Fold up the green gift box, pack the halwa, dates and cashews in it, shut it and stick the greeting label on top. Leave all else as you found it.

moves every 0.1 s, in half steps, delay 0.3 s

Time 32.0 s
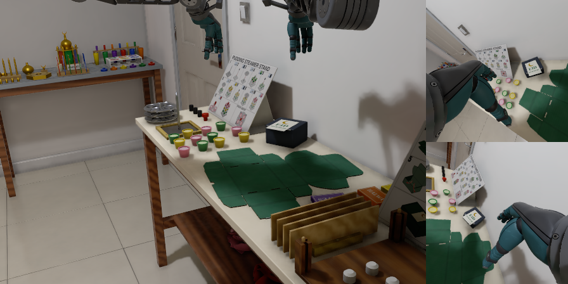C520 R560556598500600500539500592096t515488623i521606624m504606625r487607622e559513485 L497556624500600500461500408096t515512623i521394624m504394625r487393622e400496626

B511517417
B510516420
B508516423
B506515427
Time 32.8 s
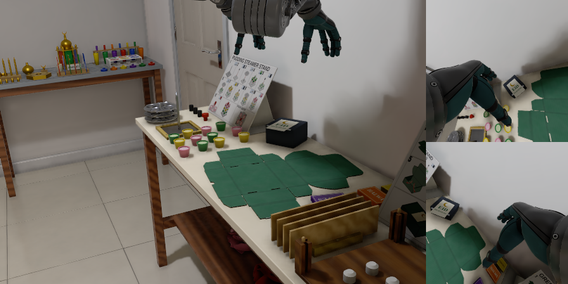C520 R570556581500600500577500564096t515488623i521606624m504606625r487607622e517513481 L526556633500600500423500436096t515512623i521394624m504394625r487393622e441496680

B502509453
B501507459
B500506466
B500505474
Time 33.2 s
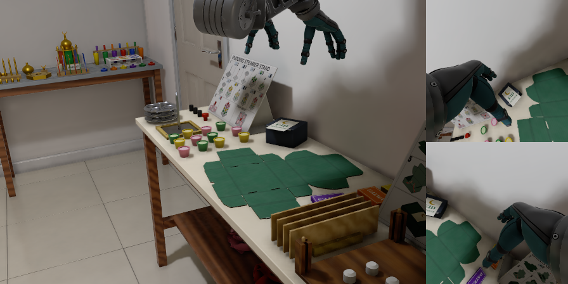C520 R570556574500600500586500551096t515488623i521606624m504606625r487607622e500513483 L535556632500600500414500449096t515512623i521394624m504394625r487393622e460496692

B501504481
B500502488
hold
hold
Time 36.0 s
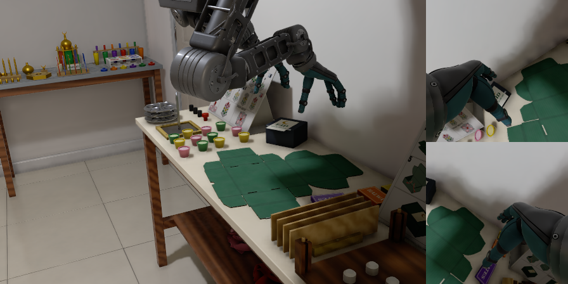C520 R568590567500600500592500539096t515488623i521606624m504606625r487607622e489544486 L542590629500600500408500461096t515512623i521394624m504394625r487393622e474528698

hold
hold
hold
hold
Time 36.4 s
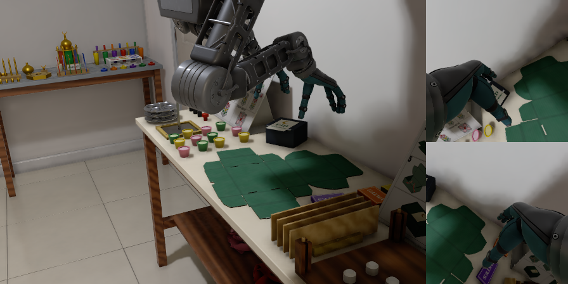C520 R568593567500600500592500539096t515488623i521606624m504606625r487607622e489551486 L542593629500600500408500461096t515512623i521394624m504394625r487393622e474534698

hold
R496502509502500504500e508504498
R486504521506502508500e526510493
R476506535507502514500e547518486
R464510544508504520500e568524482
R454516542506506524500e585524480
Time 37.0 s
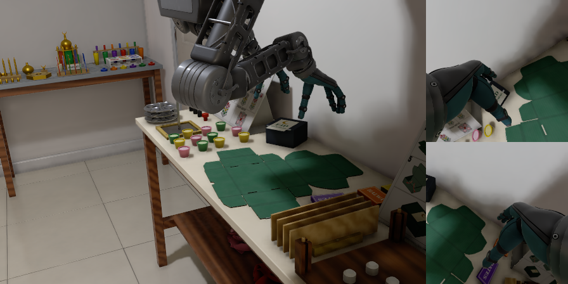C520 R568593567500600500592500538096t515488623i521606624m504606625r487607622e489550486 L542593629500600500408500461096t515512623i521394624m504394625r487393622e474534698

R448526530501508527500e598520475
R447532510492510527500e609514474
R452540487484514525500e613506474
R463544463477518521500e611498475
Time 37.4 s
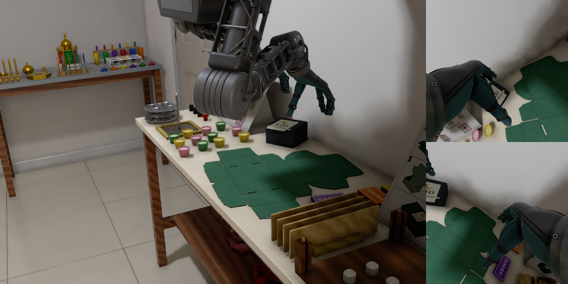C520 R560595575487599506593510536096t515488623i521606624m504606625r487607622e502555483 L542593629500600500408500461096t515512623i521394624m504394625r487393622e474534698

R476544445473522514500e603490477
R490536438472522508500e589484480
R500530439475518504500e571482485
R503522451479514502500e551484489
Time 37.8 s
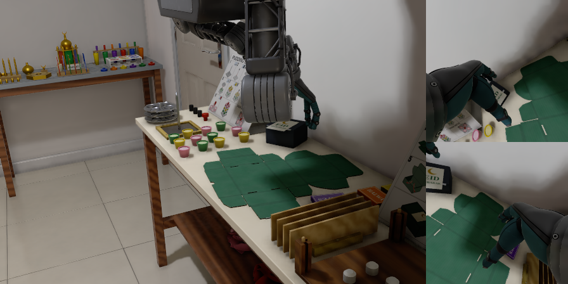C520 R550603573471596498593528525096t515488623i521606624m504606625r487607622e524556478 L542594629500600500408500461096t515512623i521394624m504394625r487393622e474534698

R503512467487510500500e529490496
R501504486
hold
hold
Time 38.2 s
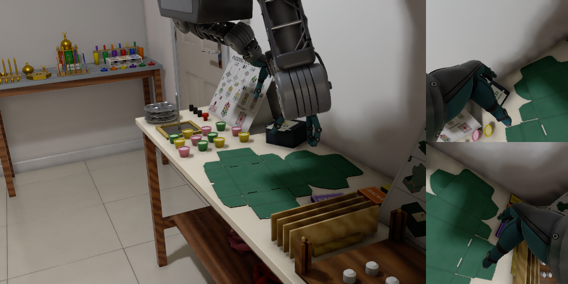C520 R549609561467593486594534506096t515488623i521606624m504606625r487607622e539553474 L542593629500600500408500461096t515512623i521394624m504394625r487393622e474534698

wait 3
Rt500497499i500504498m500501499
Rt499490495i500512494m500508496r500504498
Rt499483490i500517490m500516490r500508495
Rt501480486i500522484m500517488r500518488
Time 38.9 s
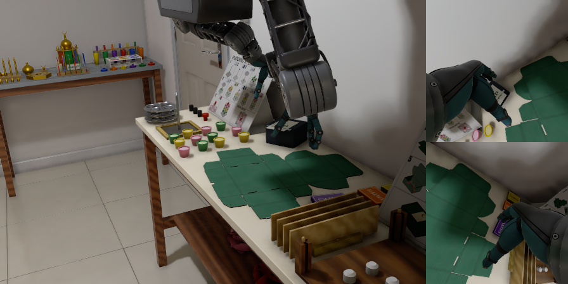C520 R549610559467593485594534504096t515488623i521606624m504606625r487607622e541552474 L542593629500600500408500461096t515512623i521394624m504394625r487393622e474534698

Rt502485488i500517487m500516487r500519486
Rt500491492i500510491
Rt498497496i500504495m500506495r500508493
hold
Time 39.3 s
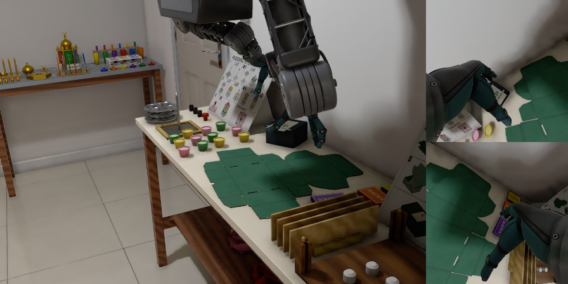C520 R549610559467593485594534504096t514472614i521620617m504620617r487615617e541552474 L542593629500600500408500461096t515512623i521394624m504394625r487393622e474534698

Rt500500499
L502508499499502503500
L505530493500504509500e498522483
L509556486500506518500e493542465
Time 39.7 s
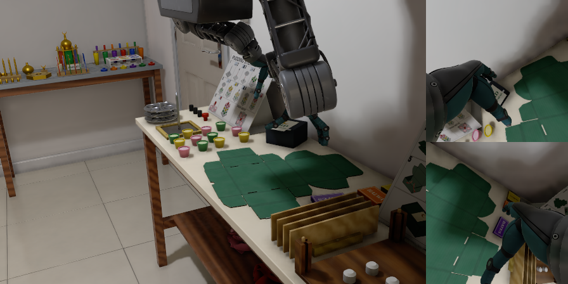C520 R549610559467593485594534504096t514464606i521630607m504630608r487630605e541552474 L542593629500600500408500461096t515512623i521394624m504394625r487393622e474534698

L508576480498506526500e488556452
L504576482495506525500e485552449
L501560486495504521500e485540458
L498534492e491522475
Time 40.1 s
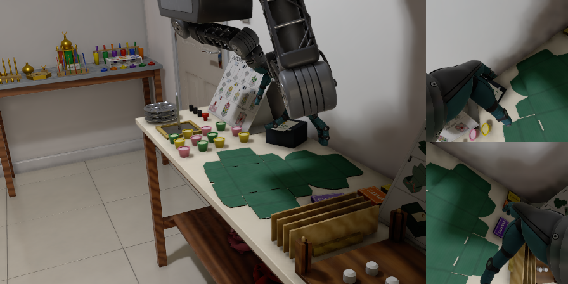C520 R549610559467593485594534504096t515464606i521630607m504630608r487631604e541552474 L543601627491600500407492464096t515512623i521394624m504394625r487393622e473538695

L501512497499502503500e495508491
hold
L500500500500500500500
L500500500
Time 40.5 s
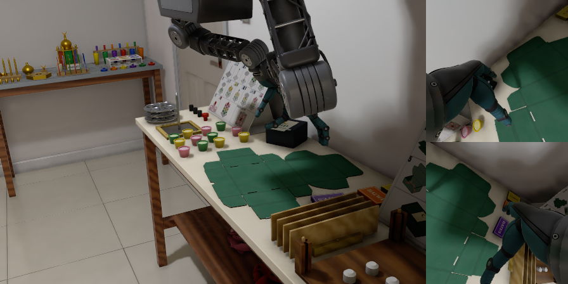C520 R549610559467593485594534504096t515464606i521630607m504630608r487631604e541552474 L543612624479598498408479467096t515512623i521394624m504394625r487393622e471546687

Lt500501500i500499500
Lt500506498i500493497m500496498r500499499
Lt500514493i500485492m500489494r500492496
Lt502520487i500479486m500483489r500484490
Lt502519486i500481485m500483488r500482487
Lt499511490m500489491r500488490
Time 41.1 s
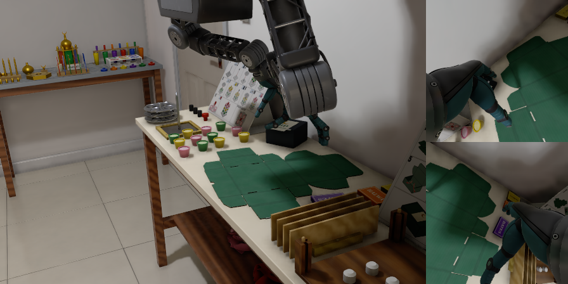C520 R549610559467593485594534504096t515464606i521630607m504630608r487631604e541552474 L543612624479598498408479467096t515513623i521394624m504393625r487393621e471546686

Lt499504495m500491492r500493494
Lt499501498m500495496r500494495
Li500499499
R500518500t501507507i500489509m500490509r500489509 L498518501t500494506i500511509m500512510r500511509
